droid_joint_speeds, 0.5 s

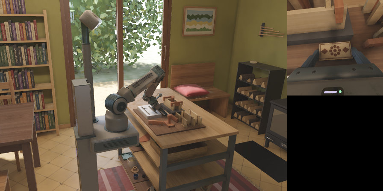R joints -18 65 40 99 -116 58 -52, 557 375 31, 69 -1 -72, -1 -100 1, 97. Torso joints 570. Base. Camera -319 -1431 863, 34 88 -32, 94 -35 1

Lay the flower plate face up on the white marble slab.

[0.00, -0.16, 0.06, 0.08, 0.15, 0.02, -0.06, 0.21, 0.000, 0.000, 0.000, 0.000]
